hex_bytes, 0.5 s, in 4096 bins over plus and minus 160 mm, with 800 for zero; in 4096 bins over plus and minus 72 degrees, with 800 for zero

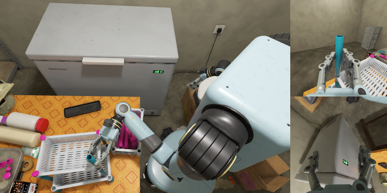R 346 836 643, -32 88 34, -55 11 -83, 104. L -159 686 130, -41 4 -91, -91 3 41, 18. Camera 972, 4 85 52, 100 -5 0

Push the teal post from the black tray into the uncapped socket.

8008008008008008000007A080282D800800800FF0
